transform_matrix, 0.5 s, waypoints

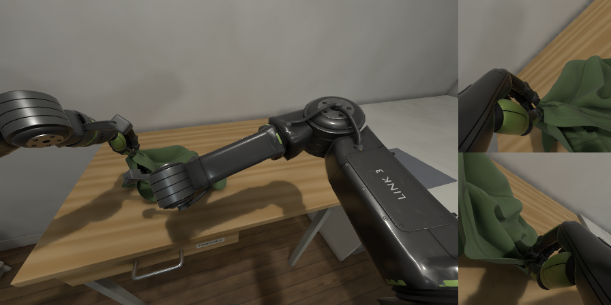R 450 46 841, 25 -6 -97, 94 -23 26, 0, tips 16 45 122, 24 54 125, 5 54 124, -12 50 122, -28 52 109. L 486 225 937, 20 -1 -98, -98 5 -20, 0, tips 18 -48 121, 21 -63 127, 4 -56 124, -12 -53 121, -28 -55 110. Base. Head -6 38. Camera 108 -7 1212, 79 -9 -61, -11 -99 0
right matrix: 0.243 0.936 0.254 0.450 0.970 -0.235 -0.062 0.046 0.002 0.261 -0.965 0.841; gripper: 0.000; thumb: 0.016 0.045 0.122; index: 0.024 0.054 0.125; middle: 0.005 0.054 0.124; ring: -0.012 0.050 0.122; little: -0.028 0.052 0.109
left matrix: -0.054 -0.979 0.196 0.486 -0.999 0.054 -0.008 0.225 -0.003 -0.196 -0.981 0.937; gripper: 0.000; thumb: 0.018 -0.048 0.121; index: 0.021 -0.063 0.127; middle: 0.004 -0.056 0.124; ring: -0.012 -0.053 0.121; little: -0.028 -0.055 0.110
base: 0.000 0.000 0.000
head: -0.107 0.655

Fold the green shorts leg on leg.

right matrix: 0.159 0.937 0.311 0.464 0.987 -0.152 -0.045 0.023 0.005 0.314 -0.949 0.898; thumb: 0.019 0.068 0.110; index: 0.020 0.039 0.118; middle: 0.005 0.048 0.121; ring: -0.012 0.049 0.122
left matrix: -0.054 -0.971 0.232 0.496 -0.998 0.055 -0.005 0.212 -0.008 -0.232 -0.973 0.951; thumb: 0.019 -0.068 0.110; index: 0.020 -0.042 0.119; middle: 0.004 -0.051 0.122; ring: -0.013 -0.055 0.121
